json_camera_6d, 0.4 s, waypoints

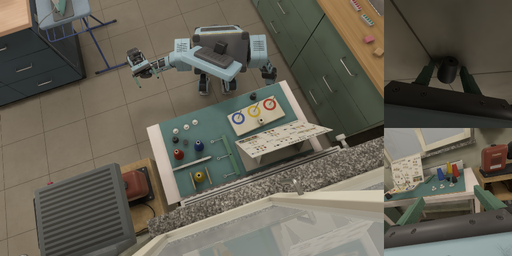R -262 -283 1303, 48 85 -23, -87 48 -5, 110. L 721 -232 2135, 14 -12 98, -98 -16 12, 56. Base. Camera 2037, -7 -29 -95
{"right": {"position": [-0.262, -0.283, 1.303], "rotation": [-0.063, -0.224, -0.973, -0.873, 0.484, -0.055], "gripper": 0.110}, "left": {"position": [0.721, -0.232, 2.135], "rotation": [-0.140, 0.980, 0.144, -0.980, -0.158, 0.121], "gripper": 0.056}, "base": [0.000, 0.000, 0.000]}

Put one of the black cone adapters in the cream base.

{"right": {"position": [-0.261, -0.282, 1.303], "rotation": [-0.064, -0.224, -0.973, -0.873, 0.485, -0.055], "gripper": 0.110}, "left": {"position": [0.721, -0.232, 2.136], "rotation": [-0.139, 0.980, 0.144, -0.980, -0.157, 0.122], "gripper": 0.016}, "base": [0.000, 0.000, 0.000]}
